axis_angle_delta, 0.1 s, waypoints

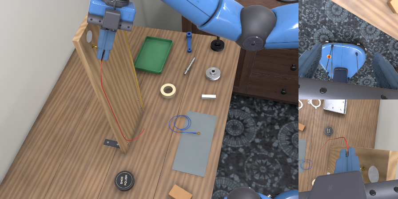R 756 -346 1367, 39 33 -86, 92 -9 39, 3. L 508 -13 981, 2 -3 -100, -9 -100 2, 94. Base. Camera 642 166 1905, 4 -56 -83, -99 11 -11

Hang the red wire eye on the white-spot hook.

right position: -0.1 0.0 -0.2; rotation: -0.51 -0.53 0.68 4.8; gripper: 0.0
left position: 0.0 0.0 0.0
base: 0.0 0.0 0.0
